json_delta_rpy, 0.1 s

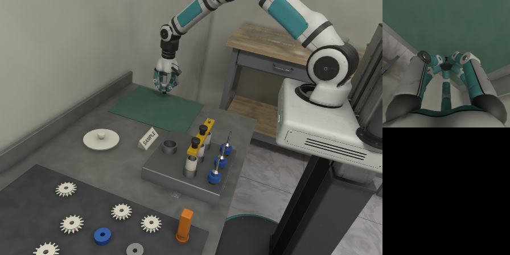R 639 -254 60, 0 0 -100, 99 -11 0, 18, tips 0 -17 145, 16 -5 145, 10 14 146, -10 14 146, -17 -5 145. Base. Camera 274 879 638, 15 -82 -54, -95 -27 15

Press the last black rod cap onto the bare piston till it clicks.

{"arm": {"position": {"x": -13.5, "y": 16.9, "z": 7.7}, "grip": 0.23}}
